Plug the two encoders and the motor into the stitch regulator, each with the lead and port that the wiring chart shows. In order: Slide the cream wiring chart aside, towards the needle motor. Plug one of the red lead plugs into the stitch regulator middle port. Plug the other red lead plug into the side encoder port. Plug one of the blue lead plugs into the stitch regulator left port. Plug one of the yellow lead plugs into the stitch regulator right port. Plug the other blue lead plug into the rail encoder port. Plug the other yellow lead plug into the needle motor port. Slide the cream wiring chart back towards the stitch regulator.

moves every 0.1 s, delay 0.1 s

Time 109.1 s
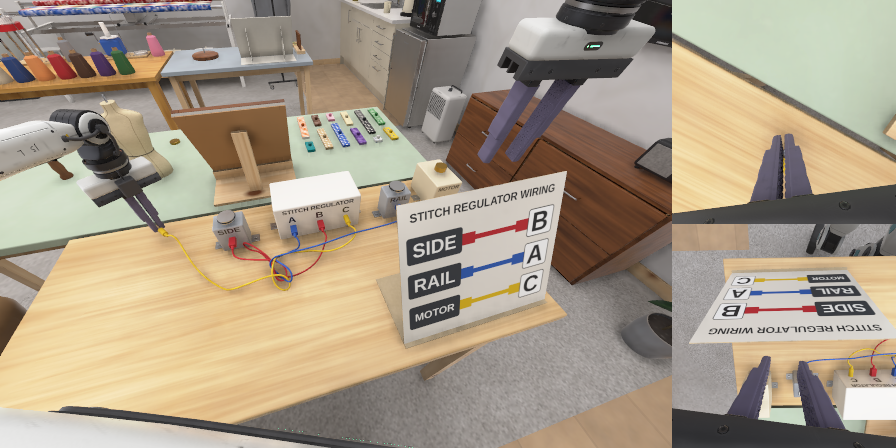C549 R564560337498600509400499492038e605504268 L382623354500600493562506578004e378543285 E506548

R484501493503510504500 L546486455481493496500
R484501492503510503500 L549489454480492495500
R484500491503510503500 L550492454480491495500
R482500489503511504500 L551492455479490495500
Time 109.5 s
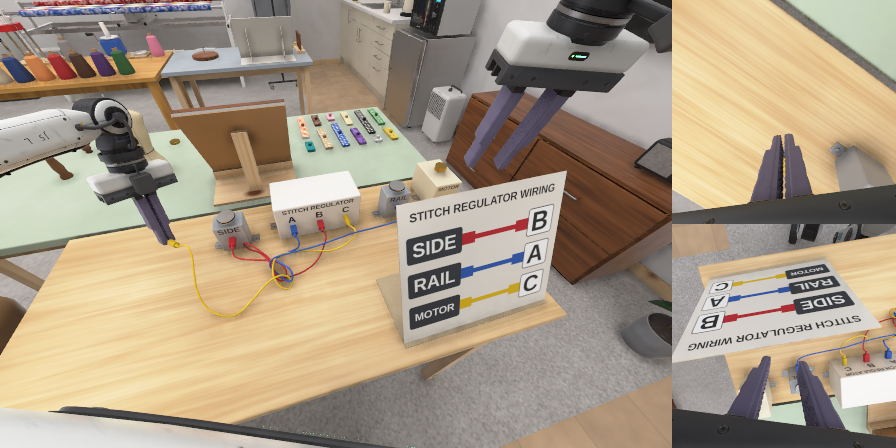C549 R557560334495599513400494507038e606504266 L401615336507594468555524580004e379540285 E506548

R480500485503512504500 L553491458478489494500
R477499481504514504500 L555488463477487493500
R473499478505515505500e501488489 L557483471477485493500
R467500474506516505500 L559479480477484493500
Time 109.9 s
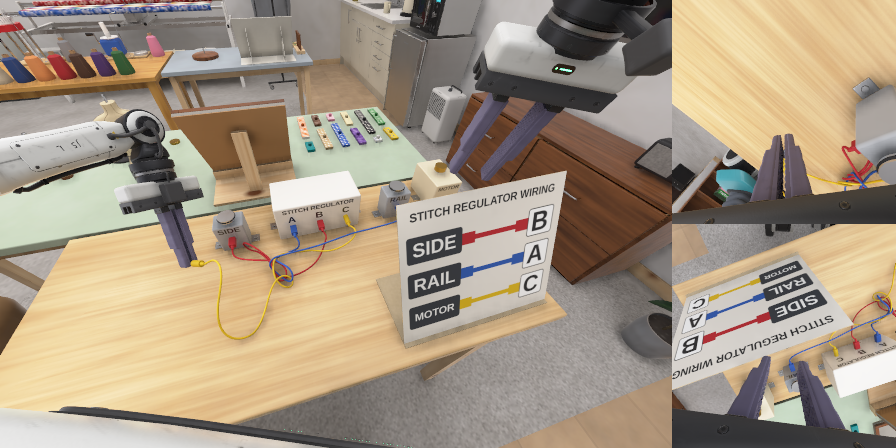C549 R548560327493598520404488525038e608502263 L424611318520579443544545578004e381543288 E506548

R461501471506517504500 L560476489478483494500
R455504473505517503500 L561476497481484494500e518507514
R450507478505517503500 L562477501483485495500e519505514
R448511483505516503500 L563479502486487495500
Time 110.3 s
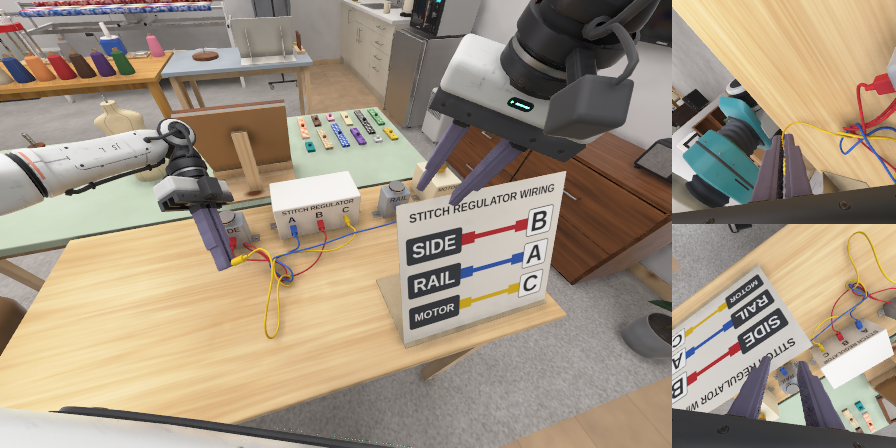C549 R532561316494595531414480546038e602494261 L449602312542556428531565569004e389547294 E506548

R448514488505514503500e448477514 L563482501488488496500
R450518492505513503500 L560484500490489497500
R455521497505512502500 L555486499491490497500
R463524501504509502500 L545489498493491498500
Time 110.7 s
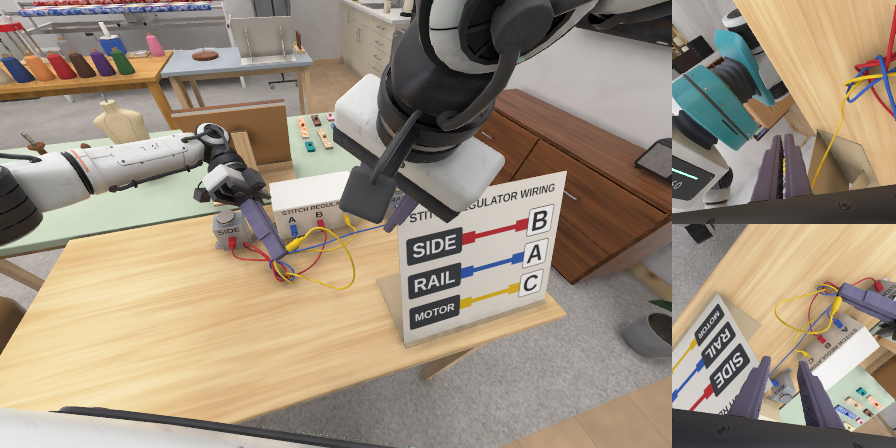C549 R509567310499592540426473562038e580484267 L476593312556539427523577560004e397550300 E506548

R474526505502507502500 L534492497495494498500
R485525508501504501500 L521495498497496499500
R494523510 L509498499499498499500
R499520510501500501500e493506507
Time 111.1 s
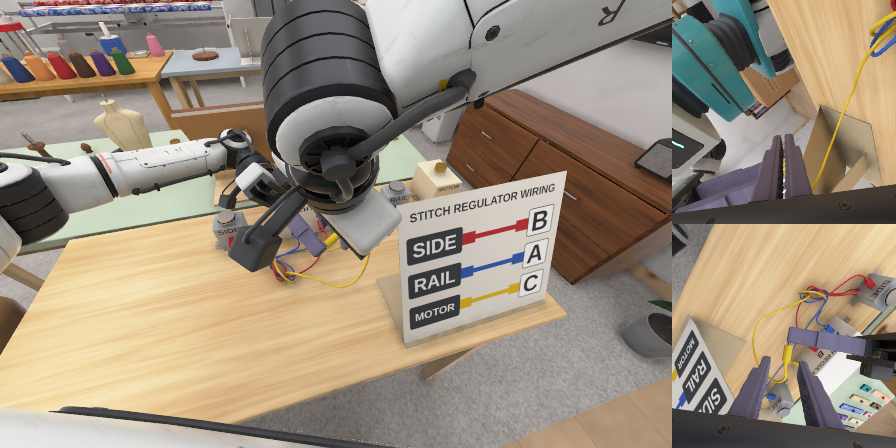C549 R497579313503590543434470569038e561486275 L492589310564532430519581555004e401552301 E506548

R501517508
R501513506
R500510505
R500506503
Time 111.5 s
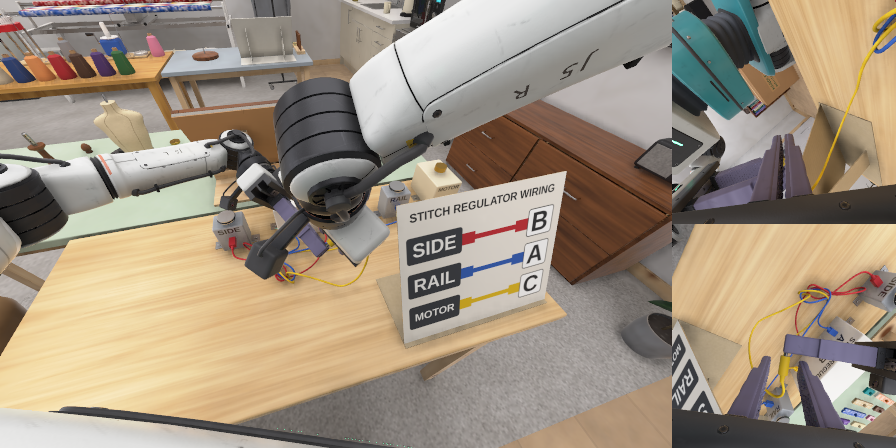C549 R497586316503590544434469569038e560488277 L492589310564532430520581555004e401552301 E506548

R500502501
hold
hold
hold
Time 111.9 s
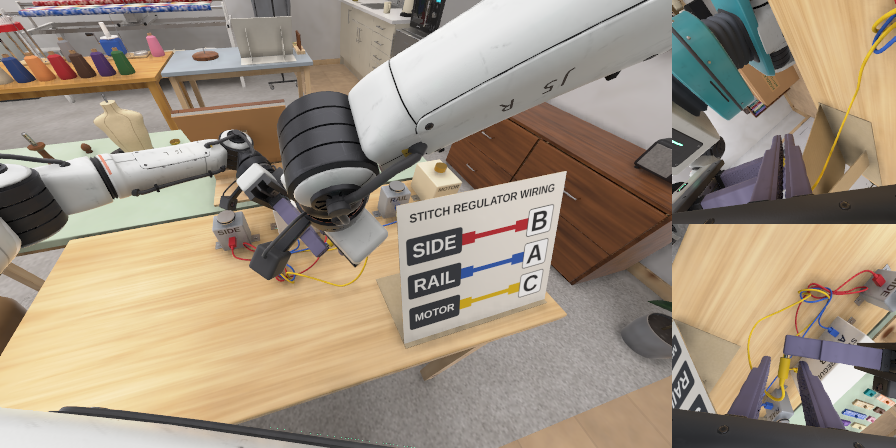C549 R497587317502590544434469569038e560488277 L492589310564532430520581555004e401552301 E506548

hold
R500500500500500500462
hold
hold
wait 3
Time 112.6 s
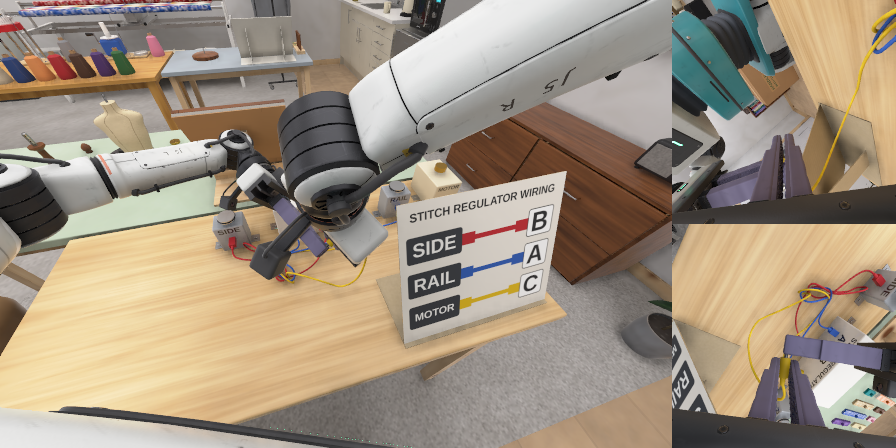C549 R497587317502590544434469569013e560488277 L492589310564532430520581555004e401552301 E506548

hold
hold
L500500500500500500523
hold
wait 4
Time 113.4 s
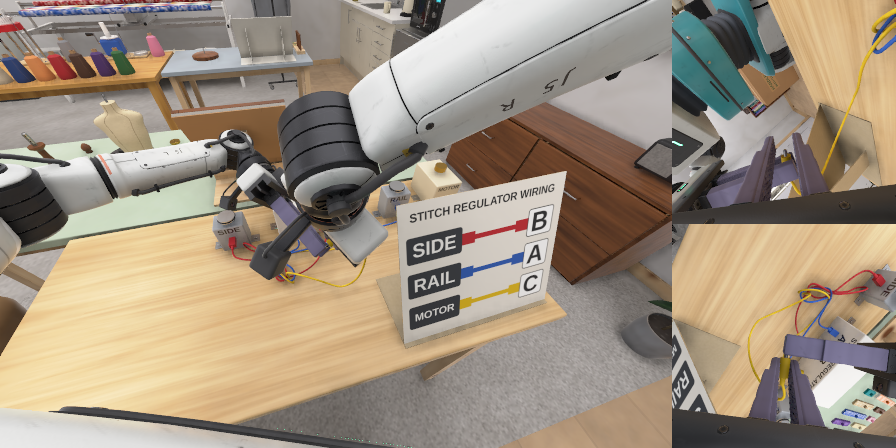C549 R497587317502590544434469569013e560488277 L492589310564532430520581555027e401552301 E506548

L497498503
L491496509
L486493515
L483491518
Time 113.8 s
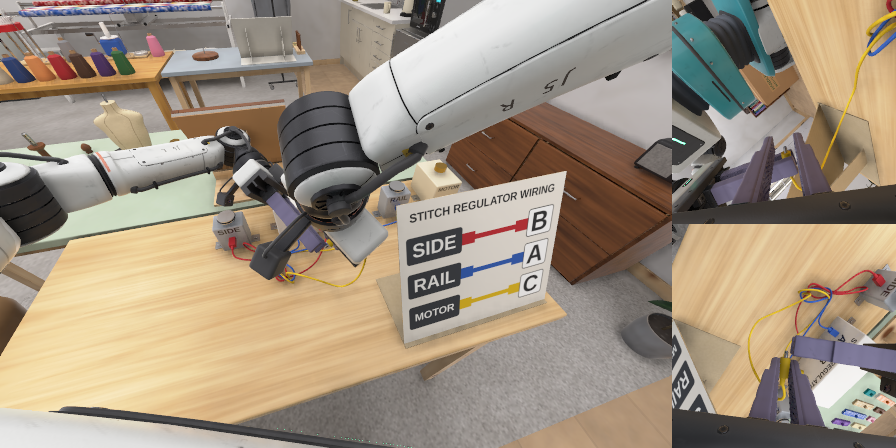C549 R497587317502590544434469569013e560489277 L489588313564532430520581555027e401551301 E506548

R505501506499504500500 L486492515
R515503519496511501500 L493496508
R524503532494518502500
R530503541494522503500
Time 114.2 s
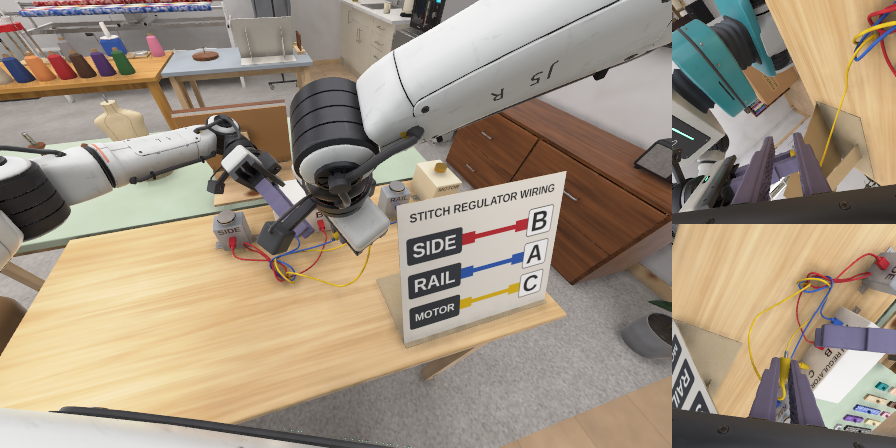C549 R503588324507592538446472579013e562492280 L485586318564532430520581555027e402550302 E506548

R531501545494524504500
R532500544494525505500
R533499541495525505500e507515509
R534498537496525506500e506513507
